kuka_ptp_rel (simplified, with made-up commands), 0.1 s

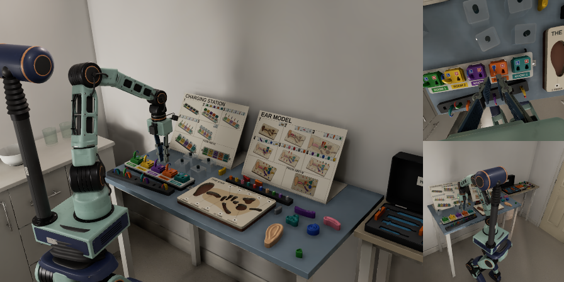R joints -30 17 -42 111 13 57 -7, 453 -45 106, 0 -1 -100, -18 -98 1, 18. Torso joints 290. Base. Camera -1003 -1048 935, 81 42 -40, 44 -90 -5

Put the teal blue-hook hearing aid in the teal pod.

PTP_REL {A1 -0.30, A2 -1.80, A3 2.28, A4 0.97, A5 -1.78, A6 -0.20, A7 -7.31}
